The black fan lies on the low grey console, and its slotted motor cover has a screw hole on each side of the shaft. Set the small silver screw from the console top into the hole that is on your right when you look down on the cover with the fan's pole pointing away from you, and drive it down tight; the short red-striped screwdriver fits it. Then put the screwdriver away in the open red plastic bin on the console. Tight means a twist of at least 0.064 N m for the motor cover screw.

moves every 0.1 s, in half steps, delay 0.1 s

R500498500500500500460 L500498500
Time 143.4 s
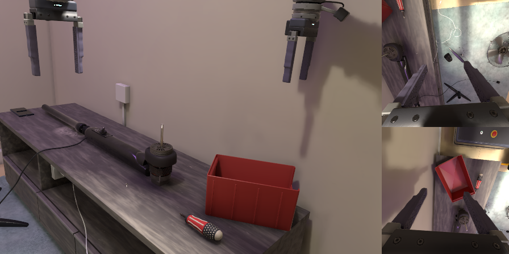C518 R568529443500600500430500428080e580466421 L430529413500600500430500428080e447466395

R484498502500500500460
R457498505500500500460
R428498509
R406498511500500500460 L501498498
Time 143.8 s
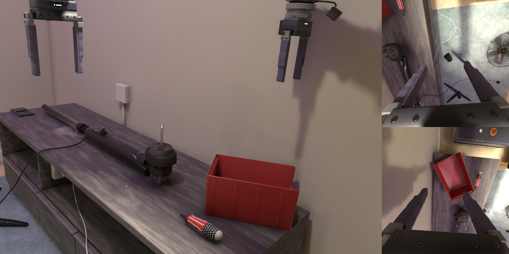C518 R562529444500600500430500428072e577466422 L430529413500600500430500428080e447466395

R394498514500500500460
R392498514499500502466
R392498514
R392498514
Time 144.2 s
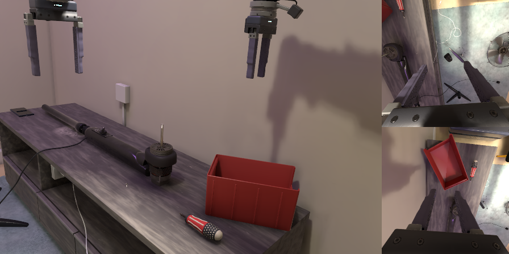C518 R543529446501600500430500428041e558466427 L430529413500600500430500428080e448466395

R391498516
R392498514
R392498514
R392498514
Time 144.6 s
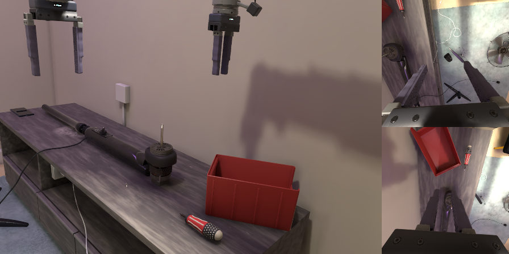C518 R517529450500600500430500428025e537466432 L430529413500600500430500428080e448466395

R392498514502502501500
R392498514
R392498514
R394498514
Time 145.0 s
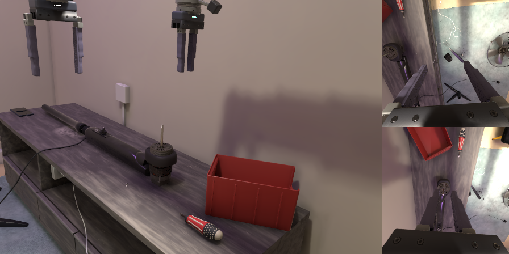C518 R495529454500600500429501429025e516466436 L429529413500600500430500428080e448466395

R394498514
R392498514
R396498513
R408498511
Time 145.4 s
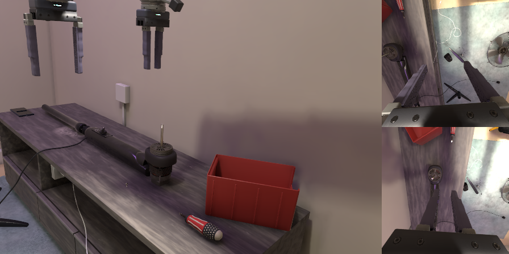C518 R472529457500600500429501429025e494466441 L429529413500600500430500428080e448466395

R424498509
R439496508
R462496504
R485496501
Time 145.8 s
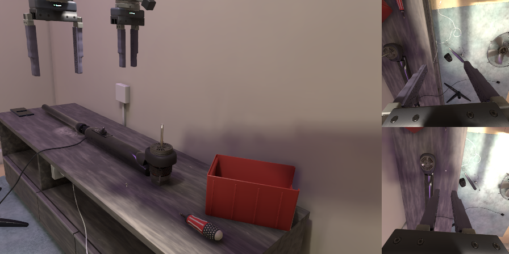C518 R456529460500600500430501429025e478466445 L429529413500600500430500428080e448466395

hold
hold
hold
R502498501
R502502501 L502502501
